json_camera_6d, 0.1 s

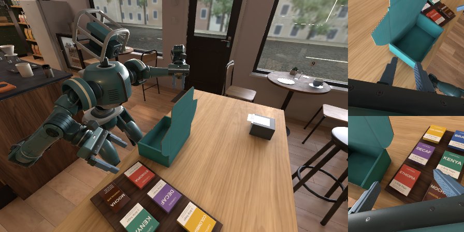R -192 142 564, 76 54 36, 3 52 -85, 110. L 24 -154 857, -1 99 -15, -100 -2 -2, 35. Base. Camera 593, 3 -82 -57
{"right": {"position": [-0.192, 0.142, 0.564], "rotation": [0.653, -0.655, -0.380, 0.031, 0.524, -0.851], "gripper": 0.110}, "left": {"position": [0.024, -0.154, 0.857], "rotation": [0.020, -0.153, -0.988, -1.000, -0.017, -0.017], "gripper": 0.035}, "base": [0.000, 0.000, 0.000]}

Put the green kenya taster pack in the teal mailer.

{"right": {"position": [-0.180, 0.162, 0.541], "rotation": [0.695, -0.553, -0.459, -0.125, 0.536, -0.835], "gripper": 0.110}, "left": {"position": [0.024, -0.154, 0.857], "rotation": [0.020, -0.153, -0.988, -1.000, -0.018, -0.018], "gripper": 0.035}, "base": [0.000, 0.000, 0.000]}
